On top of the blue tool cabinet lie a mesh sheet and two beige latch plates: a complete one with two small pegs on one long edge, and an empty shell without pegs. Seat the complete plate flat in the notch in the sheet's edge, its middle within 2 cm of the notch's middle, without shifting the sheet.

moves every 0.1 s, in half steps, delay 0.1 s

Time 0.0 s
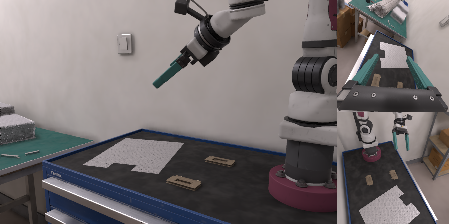C512 R500513418443553563545456578080

hold
R503514507495494494500
R505538516485486487500
R504556522481482482500
R497562525481478479500
R491562526482476477500
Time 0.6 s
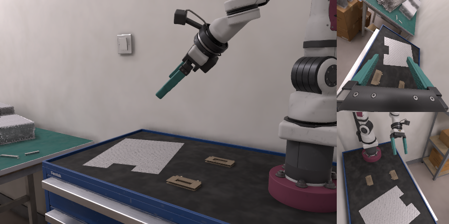C512 R500522422443564552533460586080

R484560525484472478492
R482556524486470482500
R485552521488466486490
R490546517490464490500
R495542514490464493495
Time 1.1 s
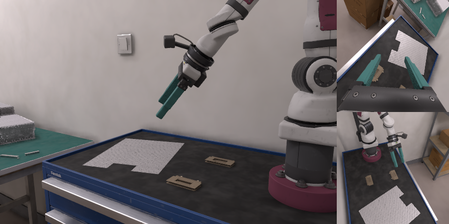C512 R496537428444578527502469595067

R505538511490466493500
R511534508489466495496
R515534506488466496500
R519536504485466497494
R525536503485466497500
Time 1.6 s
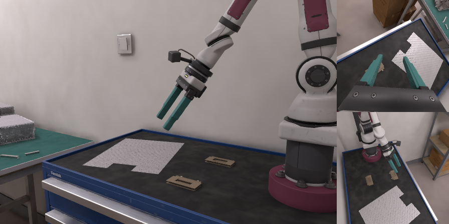C512 R498546431443582500471480593053

R529538501484466498495
R529540501484466498500
R526542502484466498494
R524546500487466498500
R521550498490464500500
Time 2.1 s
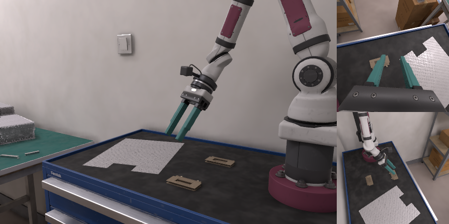C512 R505556431449581471442493581041

R515556496491464499500
R509564494494464498500
R503564490495468496500
R496556485498476496500
R494538488501486496500
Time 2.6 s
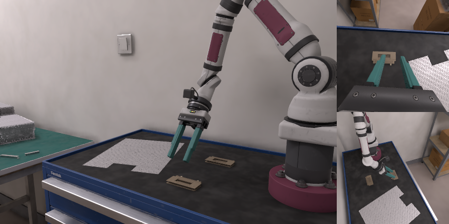C512 R508572429462579451420499560041

hold
R500504500
hold
hold
R494504495
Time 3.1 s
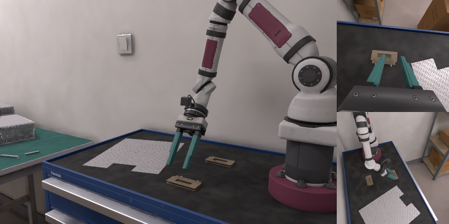C512 R507575428466579450418500557041

R484514488
R482524487
R487530491500498500500
R494528495
R498520499
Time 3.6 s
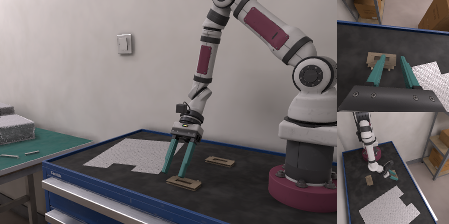C512 R504581426466579449417501556041

R500510500
hold
hold
R500500500500500500471
hold
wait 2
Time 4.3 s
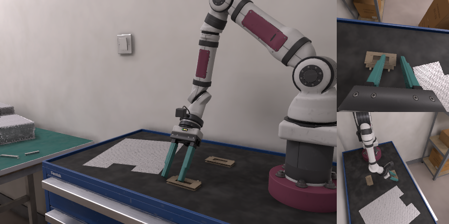C512 R504583426466579450417500556041

hold
hold
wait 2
R497478500504510498490
R494458501506518495500
R491456506506526492500
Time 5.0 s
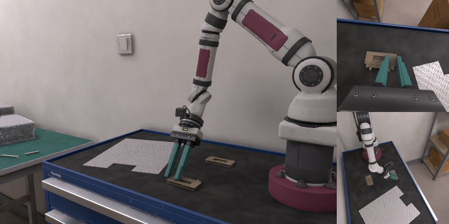C512 R504581426465580451419500558020

R487466508504534491500
R486476509503538490500
R485484511501538491500
R482488512501536491500
R483490510501536491500
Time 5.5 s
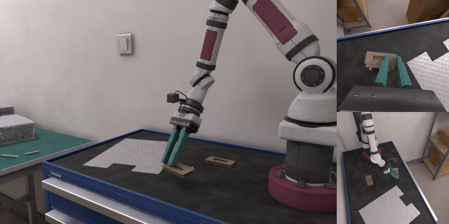C512 R500573428460585466440503580020

R483492510501538491500
R483496513500538493500
R483496513500536493500
R485496511501538491500
R485496511503538492500
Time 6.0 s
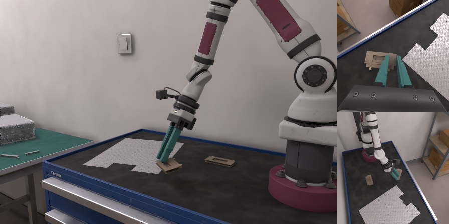C512 R496571431458588480470507595020

R483498513503538492500
R485498511504538495500
R485498511504538495500
R485498511504538495500
R485500511504538495500
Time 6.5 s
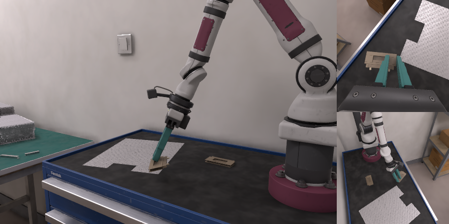C512 R492571433459591497504505600020

R486500509505538496500
R486498509505538496500
R487498511506538499500
R486498512506536499500
R485500511507538500500
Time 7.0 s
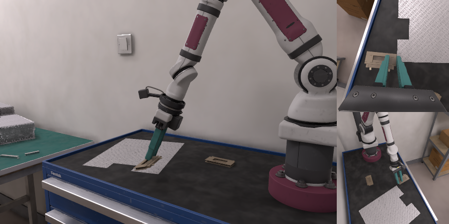C512 R489571436465593514539501592020

R486500509507538500500
R486498509507538500500
R486498509508538503500
R489500509508536503500
R489500509508536503500
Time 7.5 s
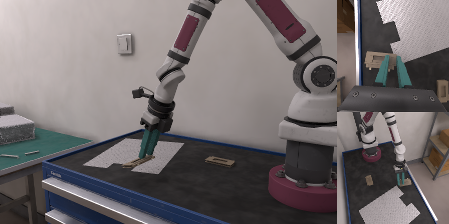C512 R485571439472591530568496574020

R489500509508538503500
R487500511509538504500
R487500508509536504500
R487500508508536506500
R489502509508538506500
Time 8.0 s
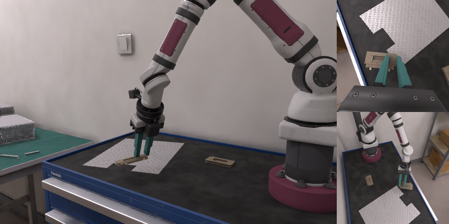C512 R482571441483588545588494546020

R487502511508538506500
R486502509508536506500
R486502509508536506500
R487502511508538506500
R486504512507538507500
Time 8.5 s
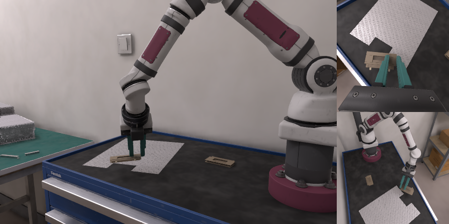C512 R479572444496584555599496514020

R485506514505536506500
R484508515506536505500
R486512519507536500500
R490514520507534497500
R495510514506520499500
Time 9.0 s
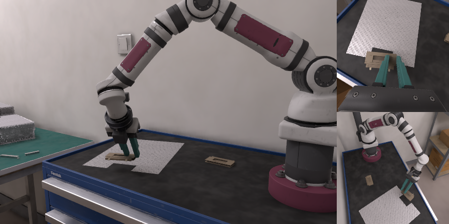C512 R475574448512580558598500479020

hold
hold
hold
R499510512
R499522522
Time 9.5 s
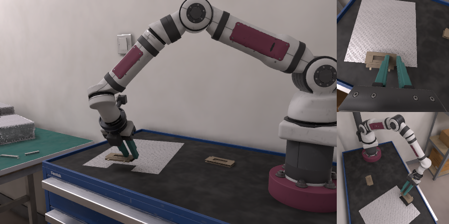C512 R474575449518579559596500471020

R499530522
R501530513
R499524504
R500516500
R500508500
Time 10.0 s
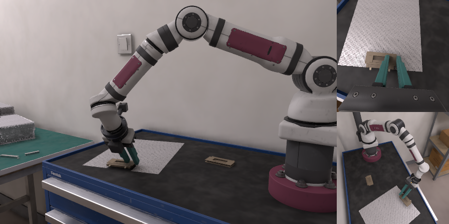C512 R474581453518579559596500471020

hold
hold
R500500500498500499510
R500500500500500500508
R500502500500500500500
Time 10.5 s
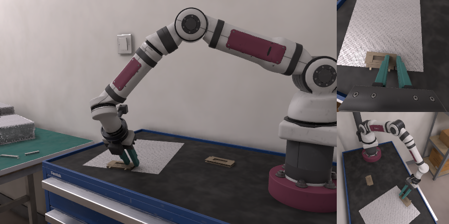C512 R474582453518579558596500471020

hold
R500498500
R500480500499498502500
R498458496499496504504
R495434484500492507500
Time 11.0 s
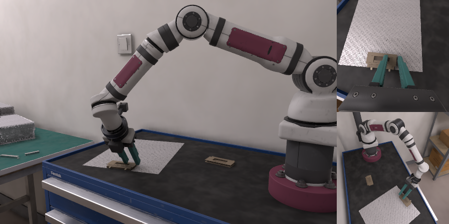C512 R474580453517580558596501472028

R491418469501488508513
R486414451502486511500
R481420437501486513505
R480436439500490510500
R485454449498494506500
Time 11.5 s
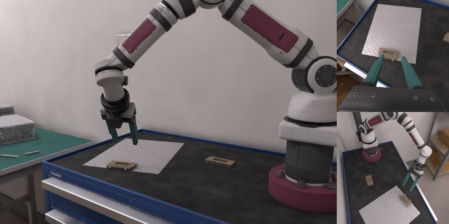C512 R471560442501580560598511483049

R491476471499496502500
hold
R498500499
R500500500
hold
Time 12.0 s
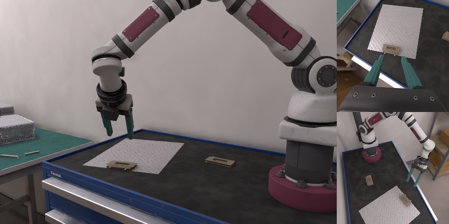C512 R469555437499580560598512485049

hold
hold
hold
hold
hold
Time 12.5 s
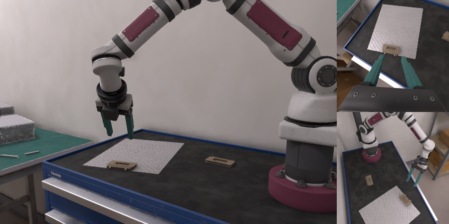C512 R469555437499580559598512485049

hold
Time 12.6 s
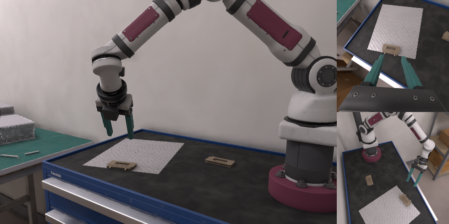C512 R469555437499580559598512485049

hold
hold
hold
hold
hold
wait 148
done
